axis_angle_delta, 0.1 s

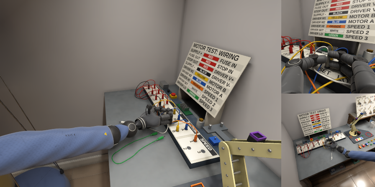R 943 -274 66, 96 28 -5, 28 -96 1, 2, tips 0 -14 159, 15 8 160, -15 12 160. Base. Camera 543 -840 538, 34 81 -47, 92 -39 0

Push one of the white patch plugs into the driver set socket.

position: -0.1 0.0 0.5; rotation: 0.77 -0.64 -0.01 1.4; gripper: 1.8; thumb: 0.0 -0.7 0.1; index: 0.0 1.2 -0.1; middle: 0.0 0.8 0.0
base: 0.0 0.0 0.0
